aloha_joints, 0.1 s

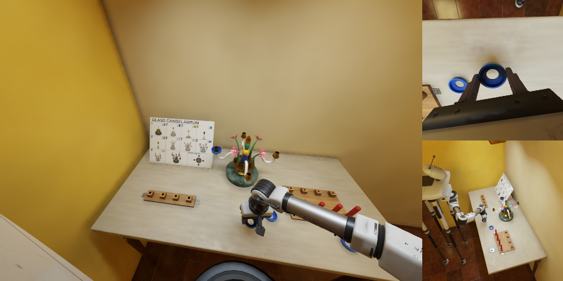R joints 70 98 -111 137 -101 68 41, 559 -29 846, 2 1 -100, -43 90 1, 56. Torso joints 682. Base. Camera 250 32 1486, 73 29 -62, 37 -93 0
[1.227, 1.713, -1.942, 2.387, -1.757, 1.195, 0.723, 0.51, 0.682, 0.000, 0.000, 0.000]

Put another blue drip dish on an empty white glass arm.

[1.241, 1.787, -1.780, 2.378, -1.581, 1.232, 0.611, 0.42, 0.680, 0.000, 0.000, 0.000]
